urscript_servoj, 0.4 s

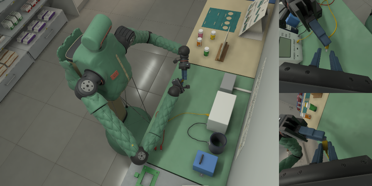R joints 57 22 -85 117 -114 39 47, 502 267 89, -11 84 -53, 61 -36 -71, 16. L joints -16 44 10 134 -98 72 -106, 512 303 91, 31 -71 -63, -61 37 -71, 26. Torso joints 743. Base. Camera 967 -737 1649, -38 41 -83, 87 47 -16
servoj([0.9879, 0.3827, -1.4784, 2.0442, -1.9853, 0.6763, 0.8210]) # right
rq_move(219) # right
servoj([-0.2756, 0.7741, 0.1707, 2.3413, -1.7172, 1.2519, -1.8484]) # left
rq_move(194) # left
set_torso([0.743])
set_base([0.000, 0.000, 0.0000])

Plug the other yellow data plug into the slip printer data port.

rq_move(255) # right
servoj([-0.2986, 0.7884, 0.2192, 2.3487, -1.6788, 1.2619, -1.8557]) # left
set_base([0.000, 0.000, 0.0002])
